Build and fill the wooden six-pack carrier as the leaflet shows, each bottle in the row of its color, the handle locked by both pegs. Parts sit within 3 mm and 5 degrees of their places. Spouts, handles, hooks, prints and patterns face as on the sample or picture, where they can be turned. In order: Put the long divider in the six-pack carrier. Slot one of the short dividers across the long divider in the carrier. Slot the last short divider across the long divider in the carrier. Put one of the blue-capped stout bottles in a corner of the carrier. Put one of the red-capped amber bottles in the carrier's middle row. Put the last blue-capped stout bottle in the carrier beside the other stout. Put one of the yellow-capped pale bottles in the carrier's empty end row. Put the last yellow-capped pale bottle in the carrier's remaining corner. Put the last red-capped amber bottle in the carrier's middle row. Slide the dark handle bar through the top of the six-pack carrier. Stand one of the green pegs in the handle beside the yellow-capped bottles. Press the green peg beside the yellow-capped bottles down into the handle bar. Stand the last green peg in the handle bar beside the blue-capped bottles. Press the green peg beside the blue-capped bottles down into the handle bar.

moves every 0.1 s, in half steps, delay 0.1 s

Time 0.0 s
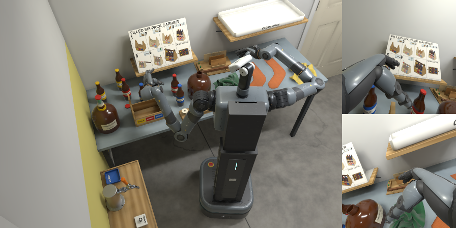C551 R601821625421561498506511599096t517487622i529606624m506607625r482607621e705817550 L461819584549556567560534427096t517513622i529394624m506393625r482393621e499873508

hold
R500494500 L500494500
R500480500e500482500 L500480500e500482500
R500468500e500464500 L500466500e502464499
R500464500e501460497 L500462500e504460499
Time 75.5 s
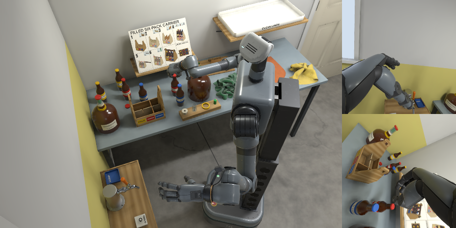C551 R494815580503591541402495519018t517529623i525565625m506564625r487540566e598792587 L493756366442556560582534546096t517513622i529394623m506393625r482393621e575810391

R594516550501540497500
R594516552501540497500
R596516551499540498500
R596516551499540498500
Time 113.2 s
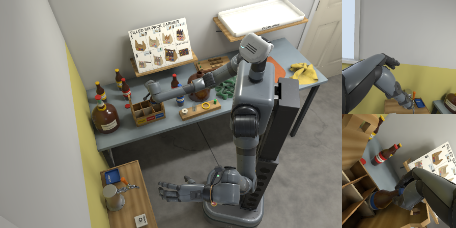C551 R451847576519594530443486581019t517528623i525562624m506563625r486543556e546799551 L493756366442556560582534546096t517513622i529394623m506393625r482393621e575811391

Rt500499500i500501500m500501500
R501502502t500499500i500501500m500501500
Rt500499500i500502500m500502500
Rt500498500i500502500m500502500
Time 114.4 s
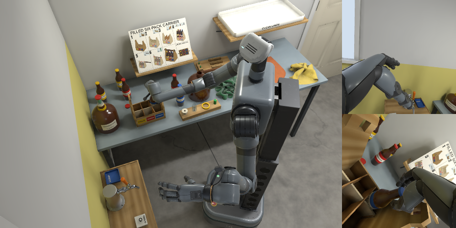C551 R451847576519594530443486581043t517517623i526576625m506576625r487540567e546799551 L493756366442556560582534546096t517513622i529394623m506393625r482393621e575811391

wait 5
R497498499t500505500i499495500m500494500
R496496495
Ri499494500m500494499
Rt500504500i499494500m500494499
Ri499494500m500494500
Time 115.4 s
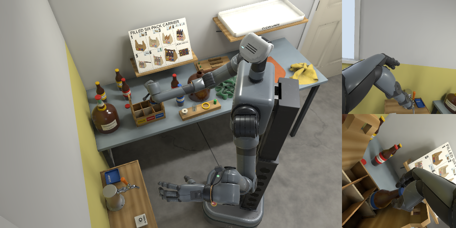C551 R451847576519594530443486581032t517522623i526570625m506569625r487540567e546798550 L493756366442556560582534546096t517513622i529394623m506393625r482393621e575811391

Rt500503500i499494500
Rt500504500i499494500m500501500
Rt500504500i499494500
Rt500504500i500499500
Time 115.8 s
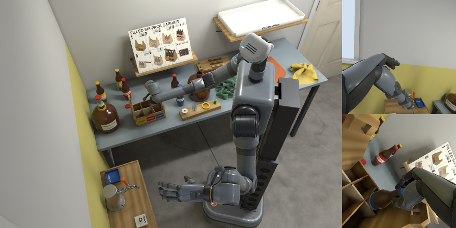C551 R451847576519594530443486581023t517526624i525564625m506567625r487540567e546798550 L493756366442556560582534546096t517513622i529394623m506393625r482393621e575811391

Rt500505499i500495498m500496499
Rt501515496i499490496m500490497r500500498
Rt503524491i499484494m500486495r500500497
Rt503524492i499486495m500489496r500500497
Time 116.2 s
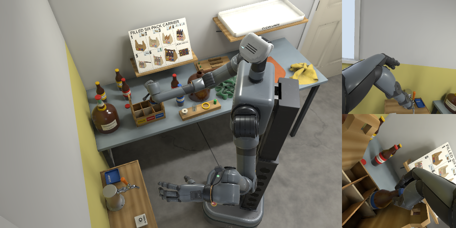C551 R451847576519594530443486581020t517527623i525563625m506565624r487540566e546798550 L493756366442556560582534546096t517513622i529394623m506393625r482393621e575811391

Rt502518494i499489496m500492497r500500497
R502498499i499489497r500500497
R503496501r500500497
R503492503497500499500r500500497
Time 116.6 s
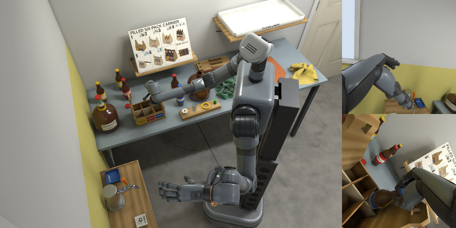C551 R451847576519594530443486581019t517528623i525563625m506564624r487540561e546798550 L493756366442556560582534546096t517513622i529394623m506393625r482393621e575811391

R503488503t503519494i499488496
R501486502t503522493i499487495m500490496r500501497
Rt503525492i499485495m500489496
R502492499t503526490m500489495
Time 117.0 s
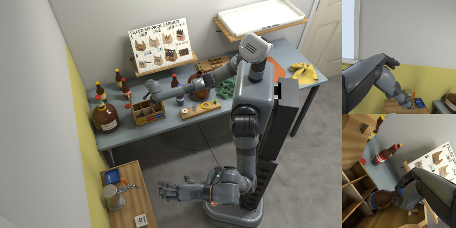C551 R451845576519594528443487581019t517528623i525562625m506564624r487541558e546799551 L493756366442556560582534546096t517513622i529394623m506393625r482393621e575811391

R502494499r500501499
hold
hold
R499492498499498498500
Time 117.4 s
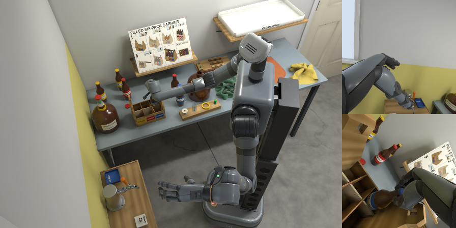C551 R451845577519594528443487581018t517528623i525562625m506564624r487542557e546799551 L493756366442556560582534546096t517513622i529394623m506393625r482393621e575811391

R499490498499498496500
R502490499499500498500
R502494499
R500492500
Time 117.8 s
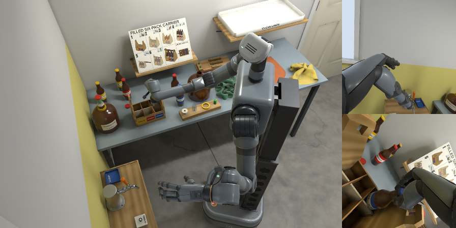C551 R451844576521594528442489581018t517528623i525562625m506564624r487542557e546798551 L493756366442556560582534546096t517513622i529394623m506393625r482393621e575811391

hold
hold
R501496497
hold
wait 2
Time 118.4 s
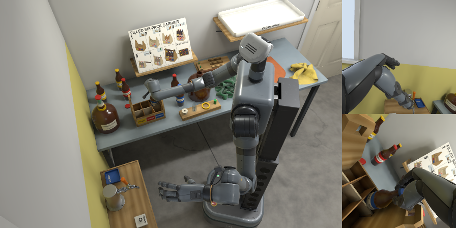C551 R451844576521594528442489581018t517528623i525562625m506564624r487542557e546798551 L493756366442556560582534546096t517513622i529394623m506393625r482393621e575811391

hold
R502496499
hold
hold
R502498499
R502500499501502502500
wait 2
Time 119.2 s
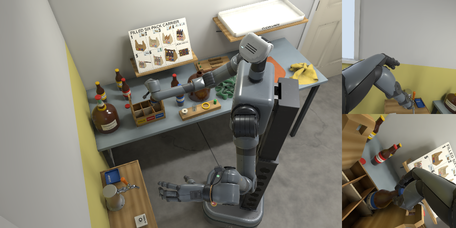C551 R451845577520594528443488581018t517528623i525562625m506564624r487542557e546798551 L493756366442556560582534546096t517513622i529394623m506393625r482393621e575811391

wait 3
R502500499
R502506499
R499508498
R499506498
